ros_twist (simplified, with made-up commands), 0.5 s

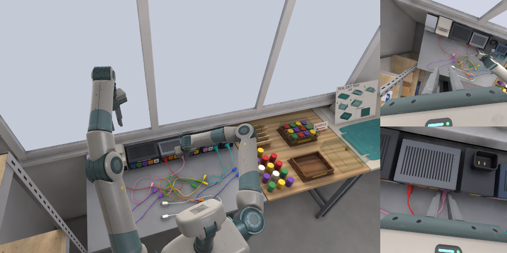R 713 -257 52, 35 -6 -93, -17 -99 0, 22. L 644 117 572, 0 0 -100, 25 -97 0, 30. Base. Camera -183 212 1348, 61 -35 -71, -47 -88 3

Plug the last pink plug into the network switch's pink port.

right_twist: {linear: {x: -0.065, y: 0.157, z: 0.081}, angular: {x: 0.04, y: 0.09, z: -0.35}}
right_gripper: {position: 0.030}
left_twist: {linear: {x: -0.001, y: 0.000, z: 0.001}, angular: {x: 0.00, y: 0.00, z: 0.00}}
left_gripper: {position: 0.030}
cmd_vel: {linear: {x: 0.000, y: 0.000}, angular: {z: 0.000}}
